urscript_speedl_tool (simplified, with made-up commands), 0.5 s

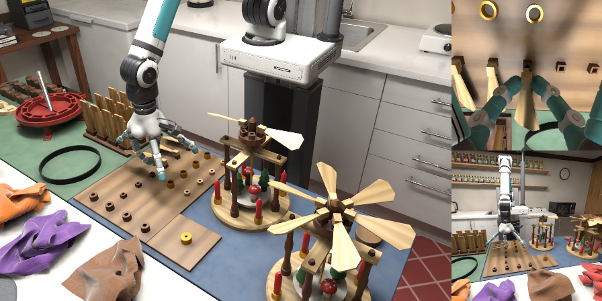R -214 590 822, -1 100 -1, -100 -1 -7, 152, tips 0 -118 127, 112 -36 129, 8 9 148, -72 99 125, -11 -5 148. Base. Camera 1509, -1 57 82, 100 2 0

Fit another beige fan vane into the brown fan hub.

speedl(in_tool([0.065, -0.105, -0.181, -0.01, 0.01, -0.57]), a=5)
rq_move(33)
set_thumb([0.000, 0.000, 0.000])
set_index([0.000, 0.000, 0.000])
set_middle([0.000, 0.000, 0.000])
set_ring([0.000, 0.000, 0.000])
set_little([0.000, 0.000, 0.000])
set_base([0.000, 0.000, 0.000])
